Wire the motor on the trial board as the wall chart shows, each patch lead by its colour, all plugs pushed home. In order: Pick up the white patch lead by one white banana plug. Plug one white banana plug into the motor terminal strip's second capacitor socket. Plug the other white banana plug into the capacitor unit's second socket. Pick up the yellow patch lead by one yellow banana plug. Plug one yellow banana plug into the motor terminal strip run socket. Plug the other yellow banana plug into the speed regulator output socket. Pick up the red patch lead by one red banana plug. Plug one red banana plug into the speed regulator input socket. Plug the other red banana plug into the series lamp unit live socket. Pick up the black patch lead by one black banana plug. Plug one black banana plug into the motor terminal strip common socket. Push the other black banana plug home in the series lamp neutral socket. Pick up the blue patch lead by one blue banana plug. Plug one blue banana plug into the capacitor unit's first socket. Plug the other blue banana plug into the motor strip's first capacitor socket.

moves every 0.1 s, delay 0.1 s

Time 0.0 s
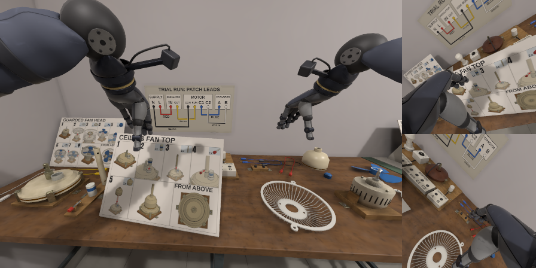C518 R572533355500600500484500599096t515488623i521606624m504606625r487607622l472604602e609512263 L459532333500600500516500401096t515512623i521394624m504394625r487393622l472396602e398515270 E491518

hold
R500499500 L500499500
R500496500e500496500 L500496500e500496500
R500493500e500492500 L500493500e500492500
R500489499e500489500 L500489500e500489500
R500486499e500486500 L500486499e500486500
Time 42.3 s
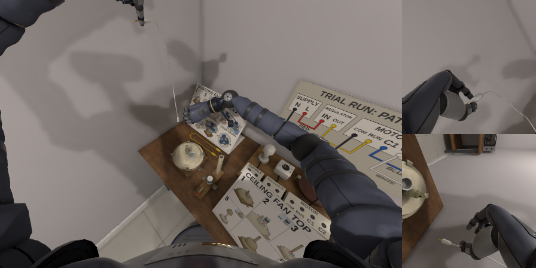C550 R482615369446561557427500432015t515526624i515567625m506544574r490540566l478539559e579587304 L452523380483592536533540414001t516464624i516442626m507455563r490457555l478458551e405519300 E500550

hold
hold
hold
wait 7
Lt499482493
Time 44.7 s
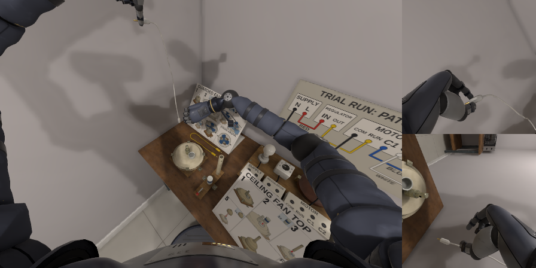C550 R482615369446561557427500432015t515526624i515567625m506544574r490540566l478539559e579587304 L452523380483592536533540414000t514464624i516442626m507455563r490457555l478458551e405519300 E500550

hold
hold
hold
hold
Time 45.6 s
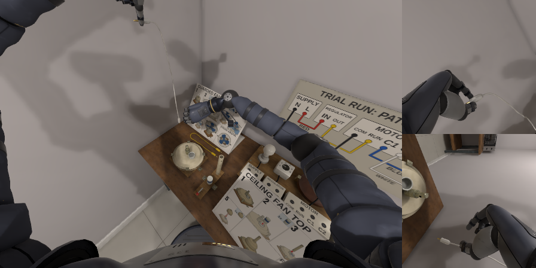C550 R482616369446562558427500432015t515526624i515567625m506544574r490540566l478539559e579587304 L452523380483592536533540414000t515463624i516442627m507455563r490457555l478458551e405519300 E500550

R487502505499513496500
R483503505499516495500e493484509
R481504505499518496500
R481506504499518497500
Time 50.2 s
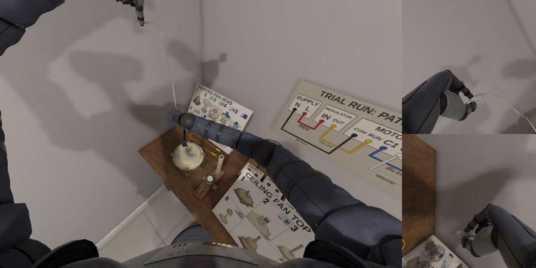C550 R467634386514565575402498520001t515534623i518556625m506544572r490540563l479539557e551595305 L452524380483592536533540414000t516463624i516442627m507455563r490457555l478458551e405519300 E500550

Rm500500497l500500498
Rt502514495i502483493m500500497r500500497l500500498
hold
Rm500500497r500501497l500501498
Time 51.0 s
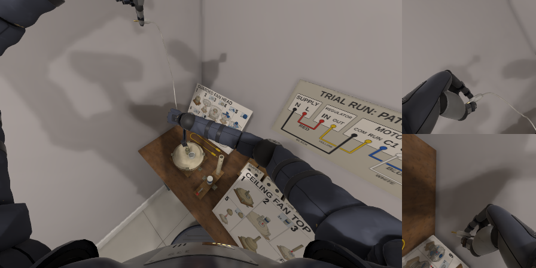C550 R467633386514565575402498520001t516534624i516556625m506544565r490541558l478541552e551595305 L452524380484592536533540414000t516463624i516442627m507455563r490457555l478458551e405519300 E500550

R523483495498493500500 L506513495499503493500
R533482491498489500500m500501499r499502499 L509521492498504492500
R542483488497487501500e557474502 L512527489497505490500
R548484485497486501500 L513531487497505488500
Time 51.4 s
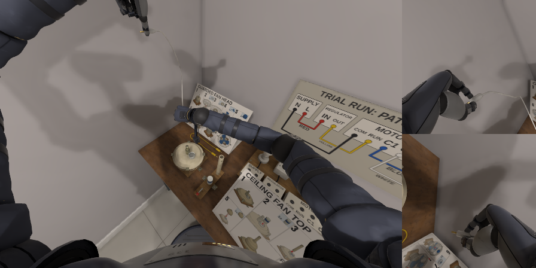C550 R477626382504566575400498507002t516534624i516556625m506545563r490542556l478542551e565591307 L455531378495594534532534412000t516463624i516442627m507455563r490457555l478458551e402524300 E500550

R550486483497486501500 L513534486497505487500
R550488482497486501500 L513536486497505486500e482523496
R550488482497487501500 L512538485497505486500e482523494
R550489481498488500500 L512540484497505486500e482525493
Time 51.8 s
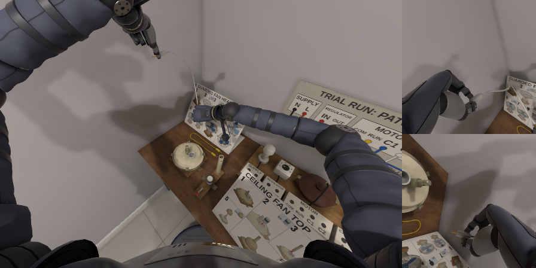C550 R498621375488569571401496487002t516534624i516556625m506545563r489543556l478542551e590577303 L462546371516594530531524408000t516463624i516441627m507455563r490457555l478458551e394533299 E500550

R549491479499489500500 L513542483497505485500
R548491478500490501500 L514544483496504485500
R547493477500491501500 L513546483496504485500
R545495477500491501500 L513547483496504485500
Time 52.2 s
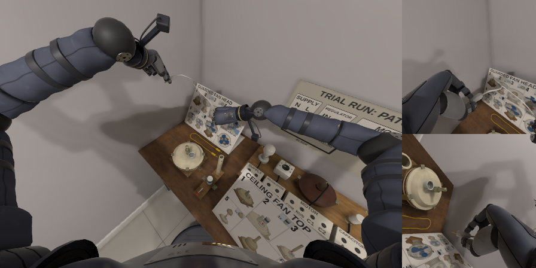C550 R519617365476569568404495471002t516534624i516556625m506545563r489543556l478542551e609571291 L468565364539589523529512405000t516463624i516441627m507455563r490457555l478458551e387546296 E500550

R540497478501493501500 L511548482496503485500e486529486
R536498479502494501500 L510549483497503485500e486529484
R532500480502495501500 L510549484497503486500e487530484
R529502481502497501500 L510550484497503486500e492531485
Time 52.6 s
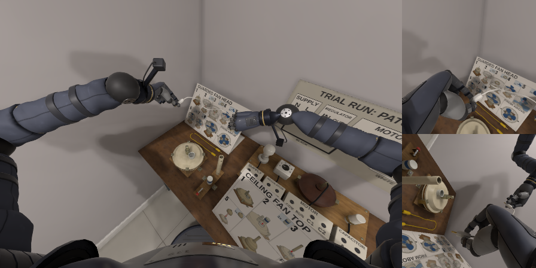C550 R536615355468567567408495462002t516534624i516556625m506545563r489543556l478542551e621573276 L474587356559579517526501403000t516463624i516441627m507455563r490457555l478458551e380560290 E500550

R524505483502498502500 L509550485497502487500e494531485
R519507484502498503500 L509550485497502488500e495529485
R513508487502499503500 L507546488498501490500
R508508491502500503500 L505541490498501491500
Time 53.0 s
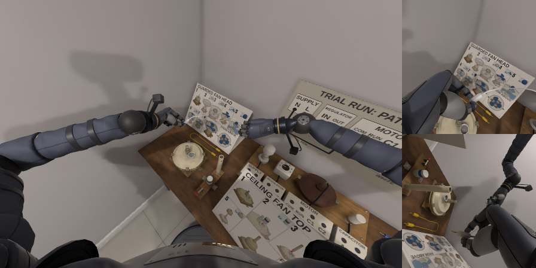C550 R545617348464564568409493459002t516534624i516556625m506545563r489543556l478542551e627573265 L479608349573567511522492403000t516463624i516441627m507455563r490457555l478458551e377573284 E500550

R503509494501500502500 L503532493498501493500
R500508497500499502500 L502524495498501494500
R500505499500499502500 L501514497
L501505499
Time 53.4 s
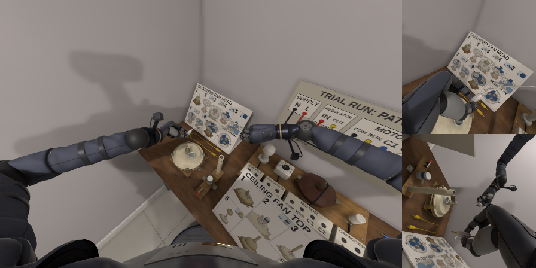C550 R546621345461561569410490458002t516534624i516556625m506545563r489543556l478542551e628574261 L481620346580560508519487403000t516463624i516441627m507455563r490457555l478458551e377582279 E500550

hold
L500500500
hold
B500500499
B500500494
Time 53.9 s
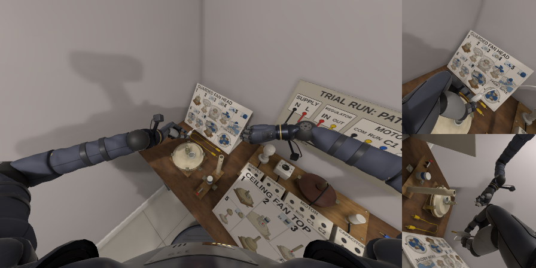C550 R546621346461561569410490458002t516534624i516556625m506545563r489543556l478542551e628575261 L481621346580560508519487403000t516463624i516441627m507455563r490457555l478458551e377583279 E500550

B500500485
Rt500514495 B500500475
R502500499 B500500466
L502499500500501500500 B500500457
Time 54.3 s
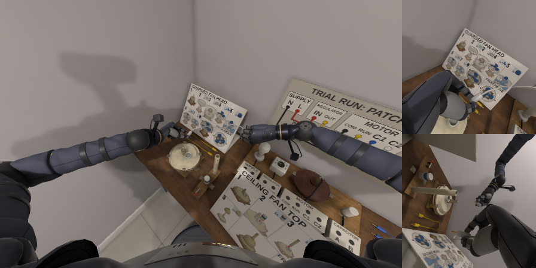C550 R546621345461561569410490458002t516534624i516556625m506545563r489543556l478542551e628575262 L481621346580560508519487403000t516463624i516441627m507455563r490457555l478458551e377583277 E500550

B500500449
L501500500 B500500443
B500500437
R501499499 B500500431
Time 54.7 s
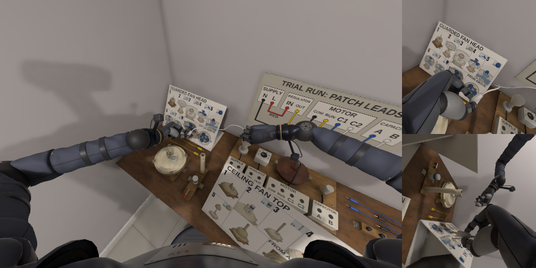C550 R547621345461561569410490458002t515534623i516556625m506545563r489543556l478542551e627575264 L481621346580560507518487402000t516463624i516441627m507455563r490457555l478458551e376582276 E500550

B500500426
B500500423
R501500500500501500500 L501500499 B500500421
B500500420
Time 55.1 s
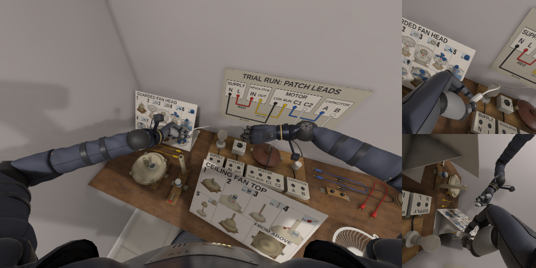C550 R547621345461561569410490458002t515534623i516556625m506545563r489543556l478542551e627574264 L481621346580560507518487403000t516463624i516441627m507455563r490457555l478458551e375582275 E500550

R500500499 B500500420
Lt501483494 B500500420
B500500422
B500500426
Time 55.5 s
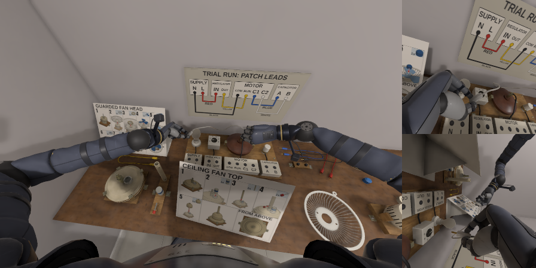C550 R547621345461561569410490458002t515534623i516556625m506545563r489543556l478542551e627574264 L481621346580560507518487403000t516463624i516442627m507455563r490457555l478458551e376583275 E500550

B500500430
B500500435
R499500500 L499499500 B500500442
B500500449
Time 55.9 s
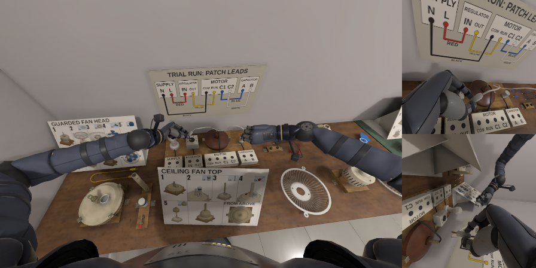C550 R547621345461561569410490458002t515534623i516556625m506545563r489543556l478542551e627574263 L481621346580560507518487403000t516463624i516442626m507455563r490457555l478458551e376583276 E500550

B500500457
R499499500 L499500500 B500500465
R498499500 L498500500 B500500474
B500500483
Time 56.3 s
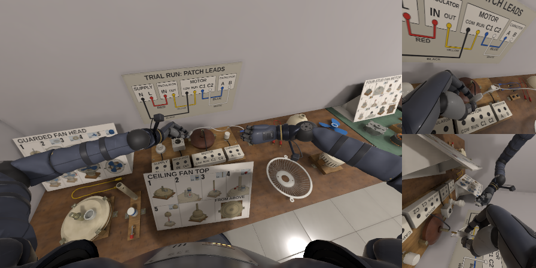C550 R547621345461561569410490458002t515534623i516556625m506545563r489543556l478542551e628574262 L481621346580560507518487403000t516463624i516442626m507455563r490457555l478458551e377583278 E500550

R498500501500499500500 L498500499 B500500492
hold
hold
hold
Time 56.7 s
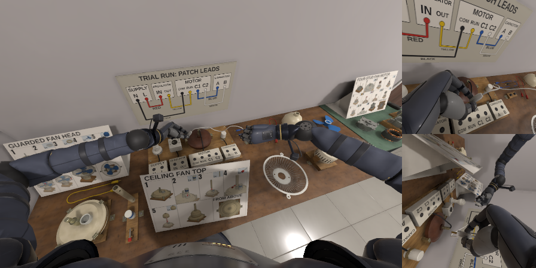C550 R546621346461561569410490458002t515534623i516556625m506545563r489543556l478542551e628575261 L481621346580560507518487403000t516463624i516442626m507455563r490457555l478458551e377582279 E500550

hold
R496506501 L506501508499498499500
R491514503499501499500 L511502517498495499500
R485524505499502497500 L516503525497493499500
R479531507500502497500 L519502529497492498500
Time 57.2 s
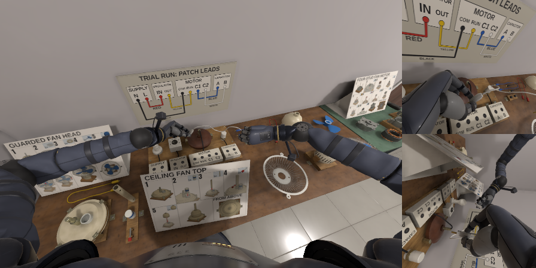C550 R544624346462562569410490458002t515534623i516556625m506545563r489543556l478542551e627577263 L483621350580559509522486403000t516463624i516442626m507455563r490457555l478458551e380584282 E500550

R474536507501501497500 L519502529498492498500
R470539506501500497500t502514495e480520522 L517501527498492498500e525507520
R469540506501499499500e477523521 L515500523498493499500
R470539507 L512500519498494499500
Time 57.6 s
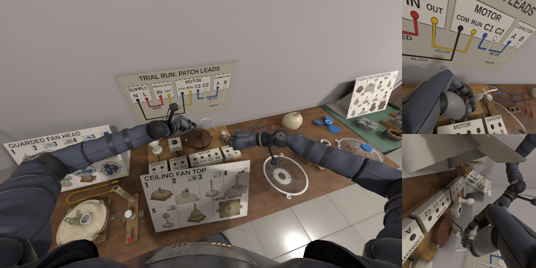C550 R533639349465563569409494460002t515534623i516556625m506545563r489543556l478542551e620585271 L491622362580557516532481407000t516463624i516442626m507455563r490457555l478458551e391589290 E500550

R476538505501499501500 L510500514498496499500
R483533503501499502500 L507500509499497500500
R491527501 L504499504
R496520500 L501499501500499500500
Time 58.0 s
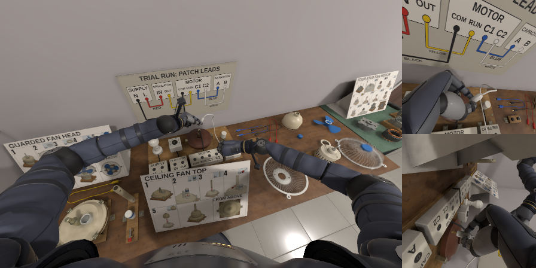C550 R523656352463562569410493458002t516534623i516556625m506545563r489543556l478542551e610598275 L496622369580557520538478410000t516463624i516442626m507455563r490457555l478458551e398590295 E500550

R499511499
hold
R500500500
hold
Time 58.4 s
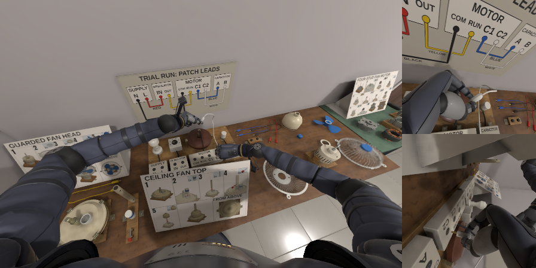C550 R522661352463562569410493458002t516534623i516556625m506545563r489543556l478542551e607602274 L496622370580557520539478411000t516463624i516442626m507455563r490457555l478458551e399590295 E500550

R500500500
R499504501
R497508502 L499500500
R497508502
R499506501501499500500e497502501
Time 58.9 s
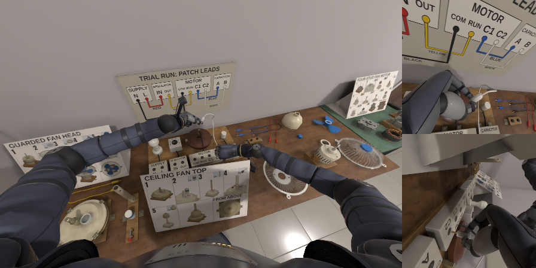C550 R521663352463562569410493458002t516534623i516556625m506545563r489543556l478542551e606603275 L496622370580557520539478411000t516463624i516442626m507455563r490457555l478458551e398590296 E500550

R500504500
R500502500500500500500
hold
hold
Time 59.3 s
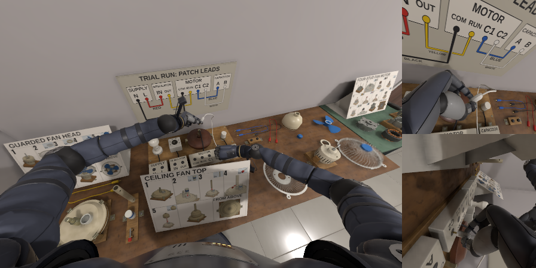C550 R521665353462561570410493457002t516534623i516556625m506545563r489543556l478542551e604604275 L496622370580557520539478411000t516463624i516442626m507455563r490457555l478458551e398590295 E500550

hold
Rt501516495i503481492
R501504500t503527488i506471484m500500501r500500501l501500501
R503508500t505535483i508464478 L501500500
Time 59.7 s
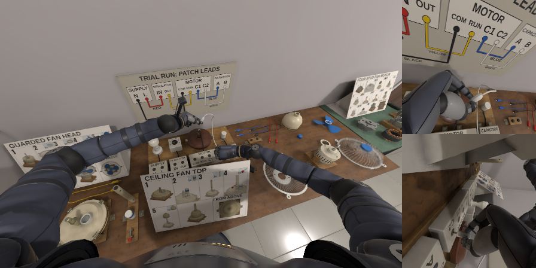C550 R521665353462561570410493457002t515534623i516556625m506545563r489543556l478542551e605604275 L496622370580557520539478411000t516463624i516442626m507455563r490457555l478458551e399590295 E500550

R503509500t505535482
R504509501t505535482i508463477r500500499
R503507502499501501500m500500499l500500499
R503508502
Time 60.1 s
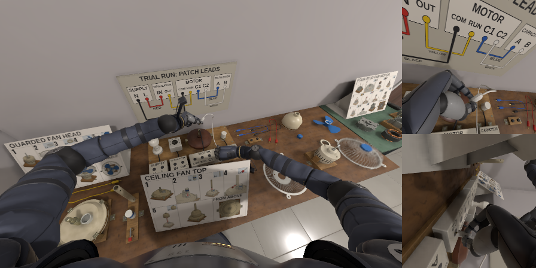C550 R521667353462561570410493457000t515536623i516556625m506545563r490543557l478542552e604606275 L496622370580557520539478410000t516463624i516442626m507455563r490457555l478458551e399590296 E500550

hold
R504507500499500500500
R505508498
R505508497499500500500
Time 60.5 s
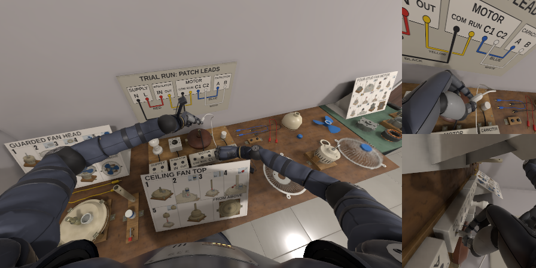C550 R521668354461561569410491457000t514536623i516557625m506545563r490543556l478542551e603607274 L496622370580557520539478410000t516463624i516442626m507455563r490457555l478458551e399590296 E500550

R506508499t507533483
R507508501499501501500
R506508503
R505508503498500500500t508531484
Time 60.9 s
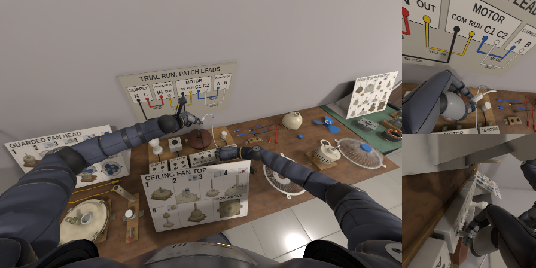C550 R522668353460560569410489457000t513537622i516558626m506545563r490543556l478542551e603608273 L496622370580557520539478410000t516463624i516442626m507455563r490457555l478458551e399590296 E500550

R503508503498500500500
R501509502
R500509500499501500500
R500508499i509460475
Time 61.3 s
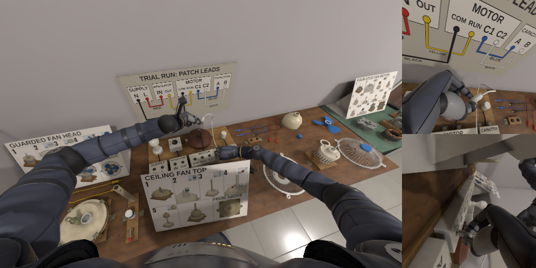C550 R522668354458560568411487457000t514538622i516558626m506545563r490543556l478542551e602608274 L496622370580557521539478410000t516463624i516442626m507455563r490457555l478458551e399590296 E500550

R500508498 L500501501
R502508497
R503506498
R504506498
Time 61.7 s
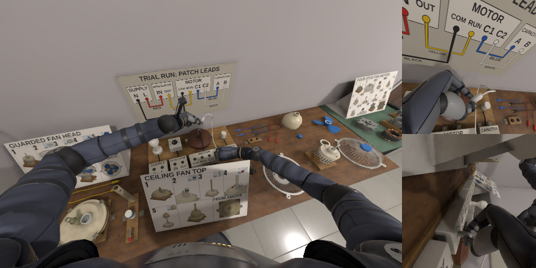C550 R521669353459560568410486458000t514538622i516558626m506545563r490543556l478542551e601609273 L496622370580557520539478410000t516463624i516442626m507455563r490457555l478458551e399590296 E500550

R504507499
R503507501 Lt501482493
hold
hold
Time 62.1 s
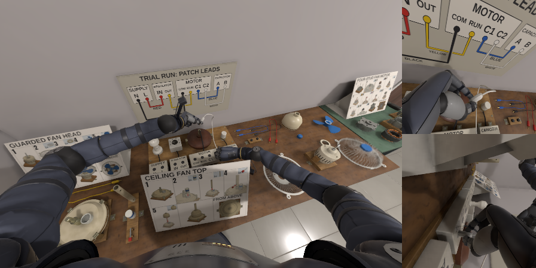C550 R522669353458560568410486458000t514538622i516558626m506545563r490543556l478542551e601609273 L496622370580557520539478410000t516463624i516442627m507455563r490457555l478458551e399590296 E500550

R500501501500500500500
hold
R501502501 L501500501
hold
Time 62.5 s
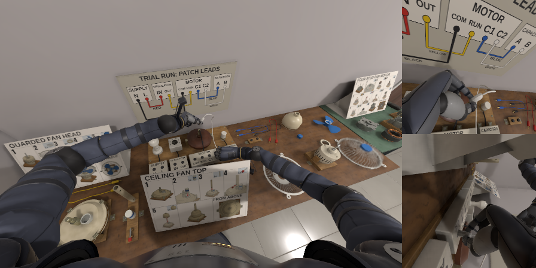C550 R521669353458560568411486457000t515537622i516558626m506545563r490543556l478542551e601609272 L496622370580557520539478411000t515463624i516441627m507455563r490457555l478458551e399590295 E500550

R500500500
hold
hold
hold
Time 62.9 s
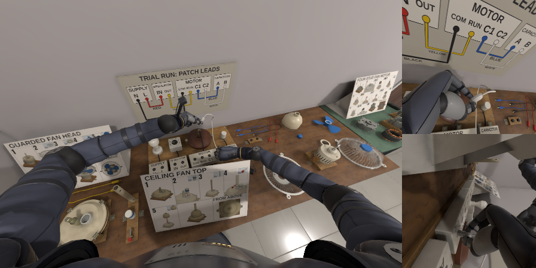C550 R521668353458560568411486458000t515537623i516558626m506545563r490543556l478542551e601609272 L496622370580557520539478411000t515463624i516441627m507455563r490457555l478458551e399590296 E500550

hold
R500500500
Rt507531485
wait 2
Rt505521491i506472486
Rt501505498i501493498
Rt500499500i500501500
Rt500498500i500503500
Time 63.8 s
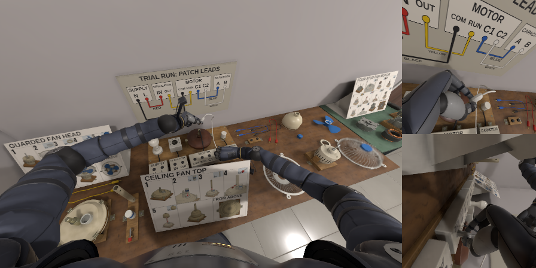C550 R521668353458560568410486458001t515536623i516558626m506545562r490543556l478542551e601609272 L496622370580557520539478411000t515463624i516441627m507455563r490457555l478458551e399590296 E500550

R500500500t500497500i500503500
Rt500495500i499505499m500500501r500500501l500500501
Rt500492501i499507500m500499505r500499504l500498504
Rt500494501m500499504l500499503
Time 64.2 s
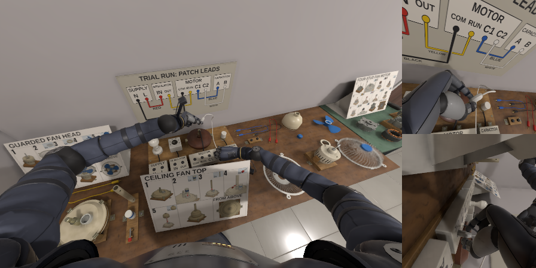C550 R521669353458560568410486458008t515531623i515563625m507545563r490543556l478542551e601609272 L496622370580557520539478411000t515463624i516441627m507455563r490457555l478458551e399590295 E500550

Ri500503500m500499507r500498506l501498505
Rm500500504r500500504l500500503
R502499498499500500500m500501504r500500504l500500503
R508497492498500500500m500500502r500500502l500500502
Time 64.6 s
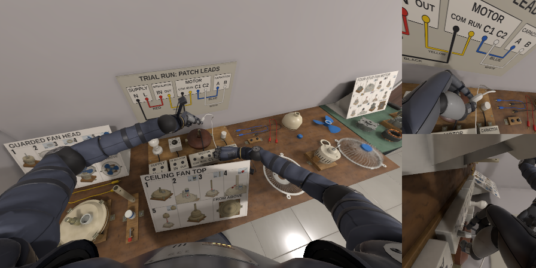C550 R521668353458560568411486458014t515527624i515568625m507544570r490541563l478540557e601609272 L496622370580557520539478411000t515463624i516441627m507455563r490457555l478458551e399590295 E500550

R514491489496500502500m500500502r500500502
R516477494494499504500m500500502l501500501
R515465502492498505500m500500502r500500501l501500501
R511456512492499506500r500499501e512479511
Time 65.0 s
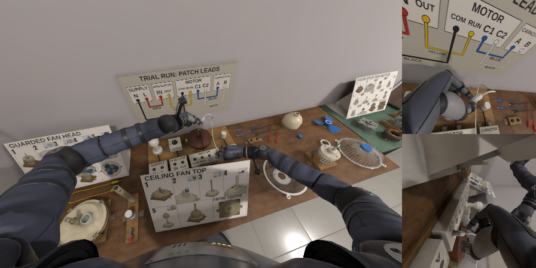C550 R527661350456563564411480458014t515527624i515568625m507544572r490541565l478540558e606606270 L496622370580557520539478410000t515463624i516441627m507455563r490457555l478458551e398590296 E500550

R507453519492500507500m500500502e507479515
R502452523492500506500l500499501e502482517
R497453523494501506500e498485518
R491454522496502506500e497486517
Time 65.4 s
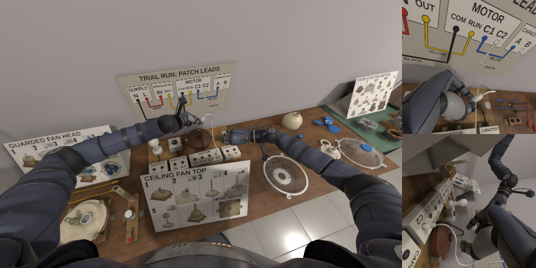C550 R529641358449566556414467461014t515527624i515568625m507544574r490540566l479539559e610597275 L496622370580557520539478411000t515463624i516441627m507455563r490457555l478458551e399590295 E500550

R486454520497504506500e496487515
R479455514497505507500e497489512
R474458508497506508500
R470466499496506508500
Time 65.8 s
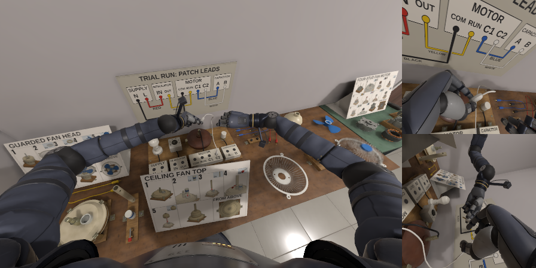C550 R522621365446563556416456469014t515527624i515568625m507544574r490540566l478539560e609591282 L496622370580557520539478411000t515463624i516441627m507455563r490457555l478458551e399590295 E500550

R468476493495505508500
R471491494495504507500
R477503500496502505500
R484510506e487507508
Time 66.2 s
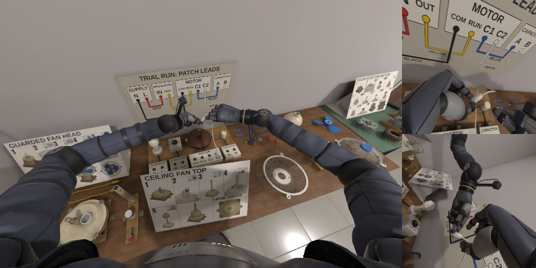C550 R509613364443562555419445478014t515527624i515568625m507544574r490540566l478539560e607591285 L496622370580557520539478410000t515463624i516441627m507455563r490457555l478458551e399590296 E500550

R488512510499500501500
R489512511
R489511509
R491509508
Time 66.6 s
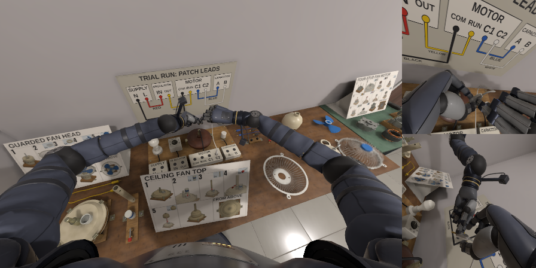C550 R503618368442562554420444479014t515527624i515568625m507544574r490540566l478539560e600594288 L496622370580557520539478411000t515463624i516441627m507455563r490457555l478458551e399590295 E500550

R493507506
R497504503
hold
hold
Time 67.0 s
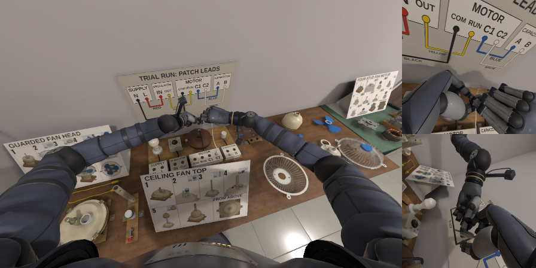C550 R501621370442562554420444479014t515527624i515568625m507544574r490540566l478539560e596596290 L496622370580557520539478411000t515463624i516441627m507455563r490457555l478458551e399590295 E500550

hold
hold
R499498501499500499500
R498496502498499499500
R498495503498498499500
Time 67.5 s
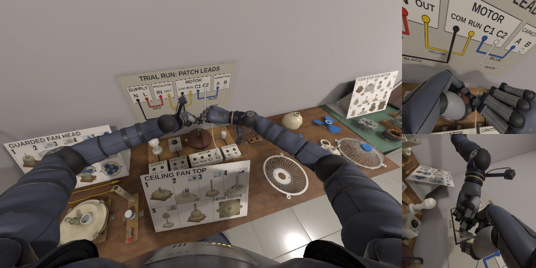C550 R501620371443563553420444479014t515527624i515568625m507544574r490540566l478539560e596596291 L496622370580557520539478411000t515463624i516441627m507455563r490457555l478458551e399590295 E500550

R498496502498498499500
R499497501498499499500
hold
hold
